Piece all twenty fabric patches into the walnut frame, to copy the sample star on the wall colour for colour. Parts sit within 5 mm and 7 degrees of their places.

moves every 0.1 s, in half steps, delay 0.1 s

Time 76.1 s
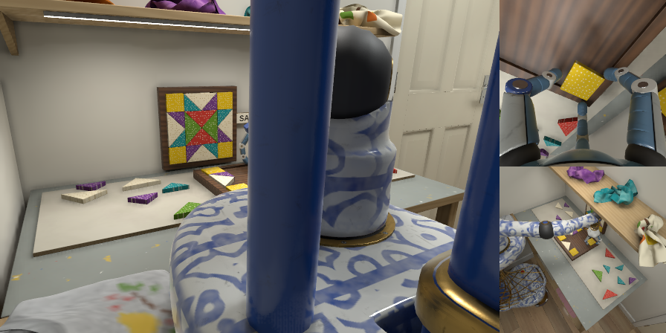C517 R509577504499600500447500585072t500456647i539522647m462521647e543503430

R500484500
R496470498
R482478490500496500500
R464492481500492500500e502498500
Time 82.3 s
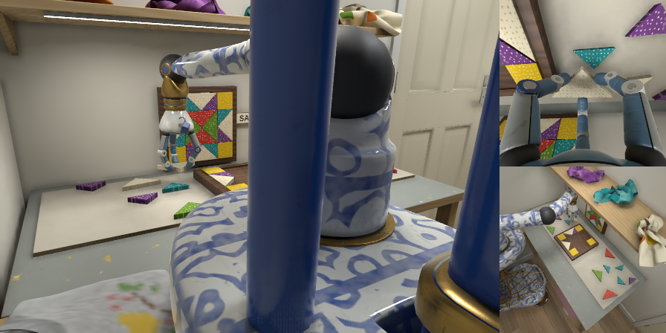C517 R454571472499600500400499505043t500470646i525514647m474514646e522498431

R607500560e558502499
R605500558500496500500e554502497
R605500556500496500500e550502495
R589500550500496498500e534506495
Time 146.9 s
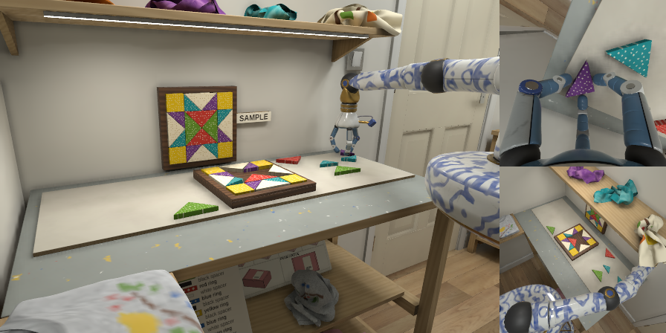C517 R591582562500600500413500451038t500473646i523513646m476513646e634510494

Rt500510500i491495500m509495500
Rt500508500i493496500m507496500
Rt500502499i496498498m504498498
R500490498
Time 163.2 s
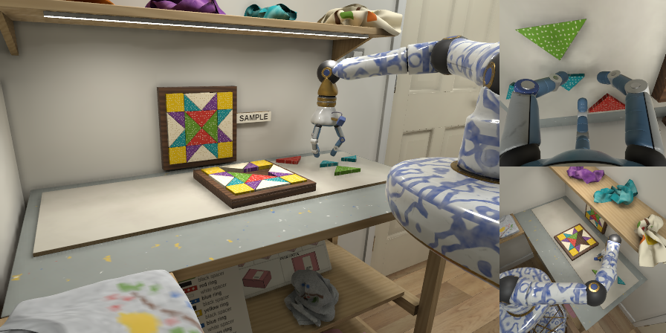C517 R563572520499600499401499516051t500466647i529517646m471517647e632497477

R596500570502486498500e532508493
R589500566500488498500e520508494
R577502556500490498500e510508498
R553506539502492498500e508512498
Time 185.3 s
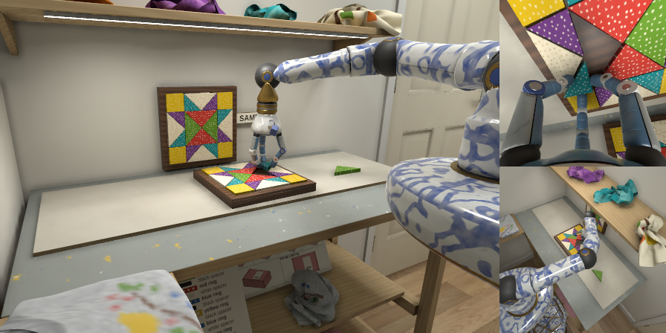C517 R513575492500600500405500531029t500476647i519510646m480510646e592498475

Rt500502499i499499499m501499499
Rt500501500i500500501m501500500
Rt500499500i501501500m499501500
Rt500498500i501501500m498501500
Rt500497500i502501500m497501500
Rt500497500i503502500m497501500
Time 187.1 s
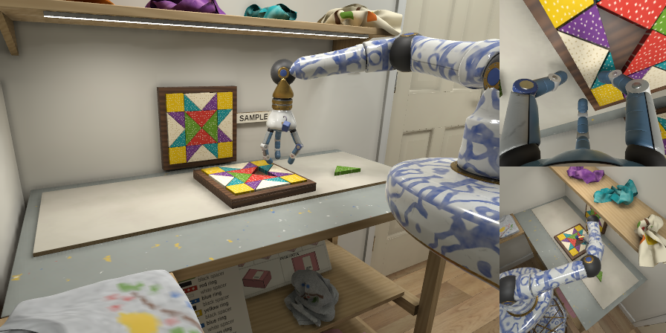C517 R526572495499600501412499547054t500465647i530517647m470518646e603495477

R613500527498540498500e600486500
R615500529498542498500e596486494
R615500529498542500500e594486488
R615500529500540500500e592486482
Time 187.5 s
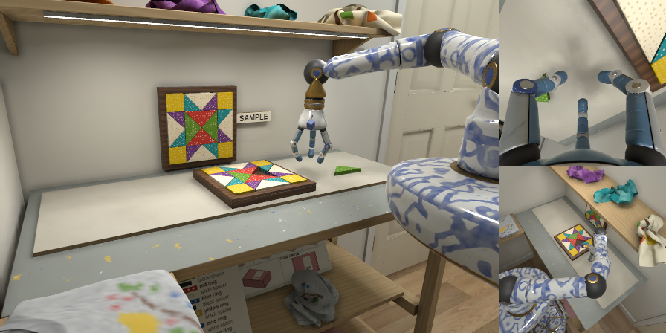C517 R551572501499600500430499571054t500465647i530517647m470518646e625492478

R607500526500538498500e578488480
R590502522498532498500e564492479
R564506515498522498500e544498485
R538506511500514498500
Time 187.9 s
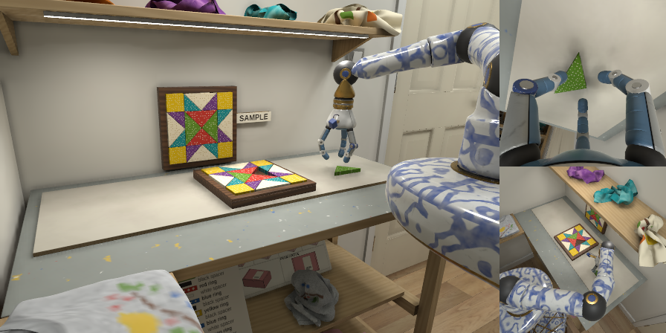C517 R572573507499600500451500587054t500465647i530517647m470518646e643490473

R518506504
R506506502500502500500
hold
R500500500
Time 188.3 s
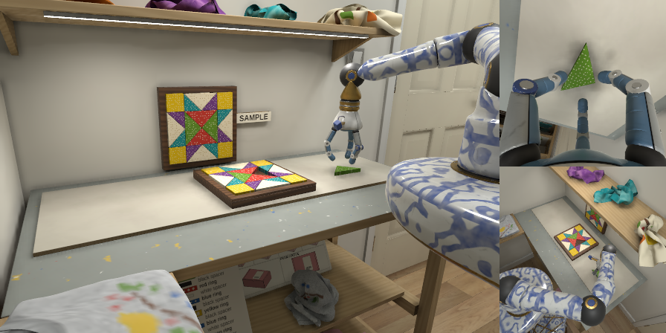C517 R576574508499600500455500589054t500465647i530517647m470518646e646490472

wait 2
R500520500
R498540500
R498538500
R500526500
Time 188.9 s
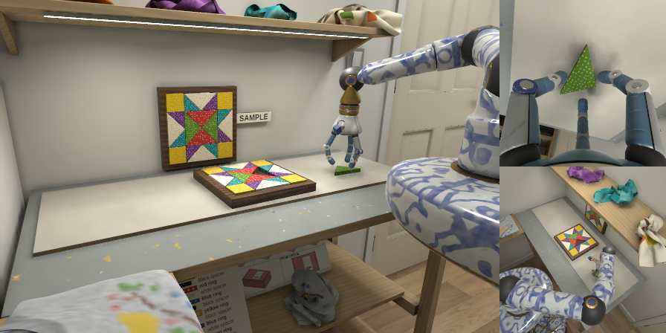C517 R576578508500600500455500589054t500465647i530517647m470518646e646492473

R500514498
hold
hold
hold
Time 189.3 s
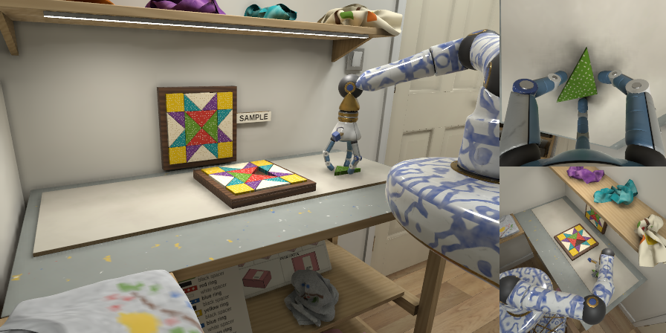C517 R576582508500600500455500589054t500465647i530517647m470518646e645493473

Rt500506500i495497500m504497500
Rt500512500i490495500m509495500
Rt500506500i495497500m504497500
Rt500503499i495497499m505497499
Ri496497498
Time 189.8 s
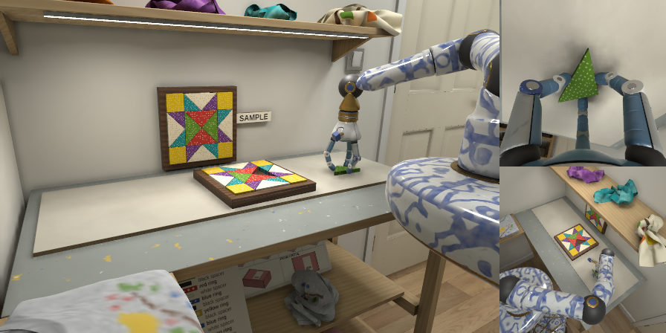C517 R576582507500600500455500589043t500471647i526515647m474515647e645493473

Rt500503498
R500490500e502504500
R500472500
R490460496500492500500
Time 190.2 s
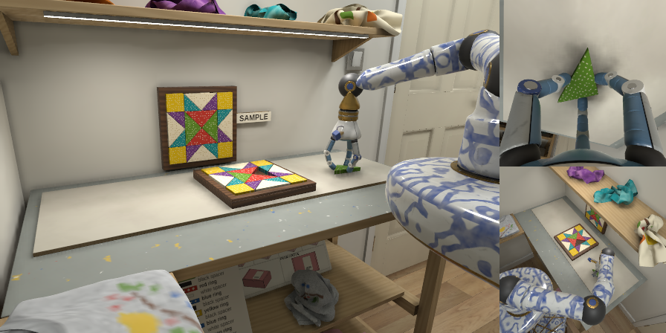C517 R576580507500600500455500589043t500471646i525514647m474515647e646494473

R474454489498480500500
R452460481500468500500
R433474471500454500500e456496513
R417486464500442498500e440508519
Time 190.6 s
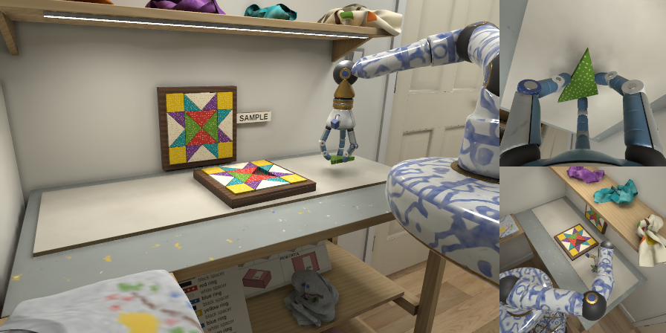C517 R568572504500600500439500579043t500471646i525514647m474515647e643489473

R405496460500434500500e428514520
R401500458500430500500e426512516
R399500456500430500500e420512512
R397498456500430500500e416514508
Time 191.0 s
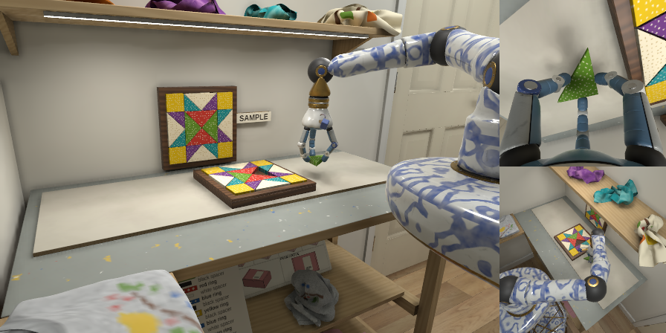C517 R548571496500600500408500540043t500471646i525514647m474515647e628491477

R397500456500428502500e412518504
R401500456500430502500e412514498
R401500456500430500500e410516492
R407500458500434500500e414516488
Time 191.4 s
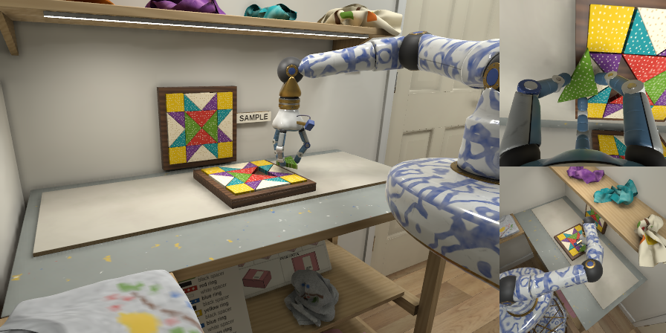C517 R526571486500600499401500487043t500471646i525514647m474515647e608494478

R421502466500444502500e428516486
R445502475502460502500
R468506485502476502500
R484506494500488502500
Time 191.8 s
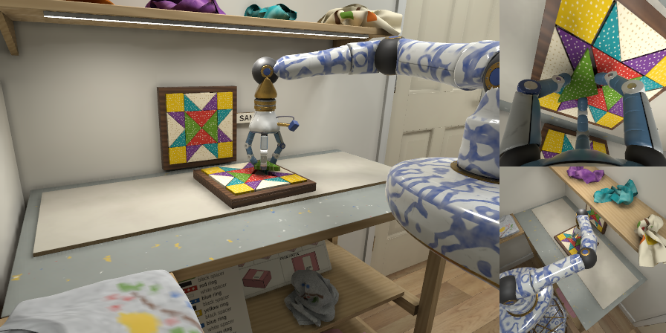C517 R510571479500600500413500451043t500471646i525514647m474515647e592497475

R494504498
hold
hold
hold
R500502498506502492500
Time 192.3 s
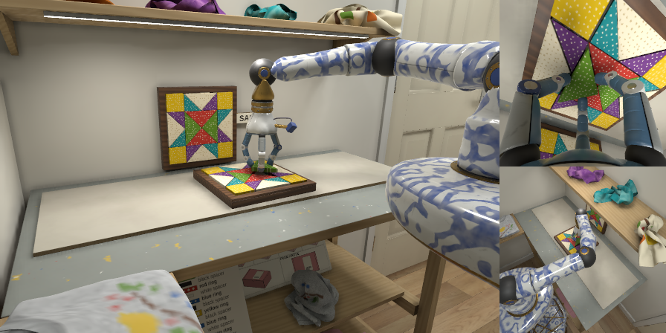C517 R509572479500600499414499449043t500471646i525514647m474515647e590498475

R498506496510504484500
R496510498508504486500
R500510500
R500506498
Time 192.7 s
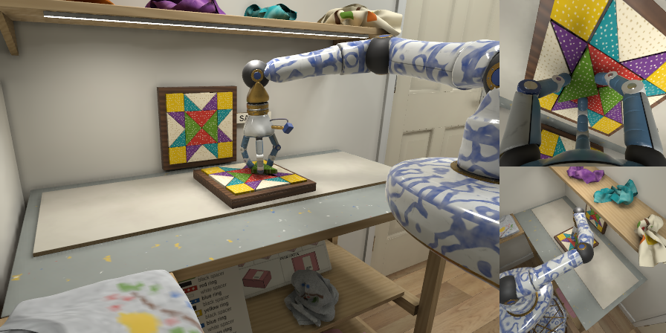C517 R509574478508600504413509451043t500471646i525514647m474515647e584497473

R498502498
R496502498
R496500498500498502500t500502500m504497498
R500500500494498510500
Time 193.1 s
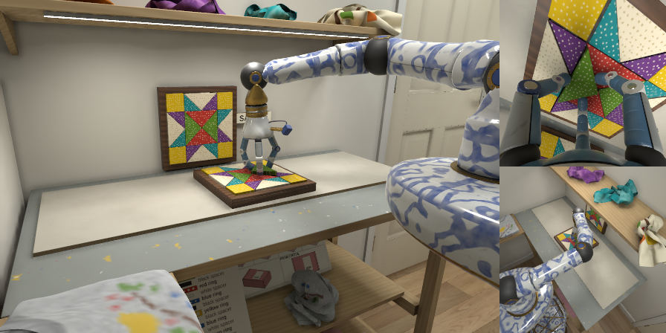C517 R509575478508600505413509451043t500471646i525514646m474515647e584498472

R504502502490500516500e538516517
R504502502494502512500
R502500500
R504500500
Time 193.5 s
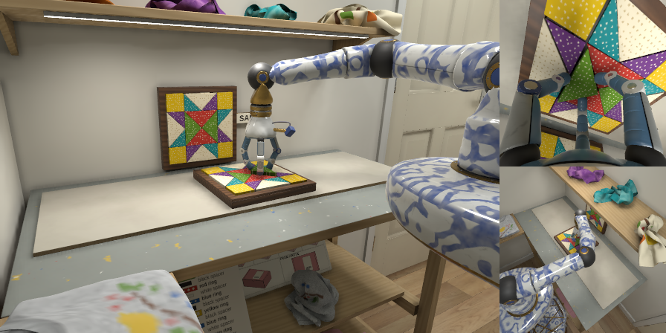C517 R509575478500600500413500450043t500470647i525514646m474514646e589499474

R508500502
hold
hold
hold
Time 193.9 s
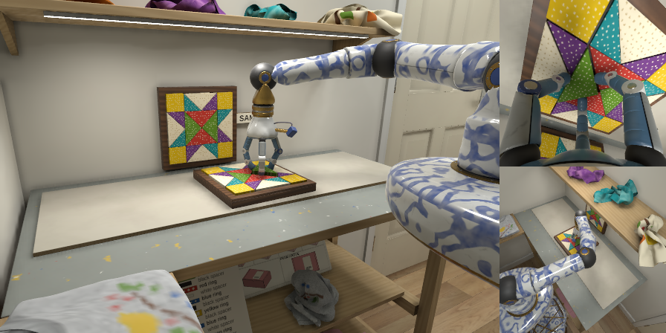C517 R510575478500600500413500451043t500470647i525514646m474514646e590499475

hold
Ri498498499m503498499
Rt500501500i499499500m501499500
Rt500499500i501500500m499500500
Rt500498500i501501500m499501500
Rt500498500i502501500m498501500
Rt500497500i503502500m498501500
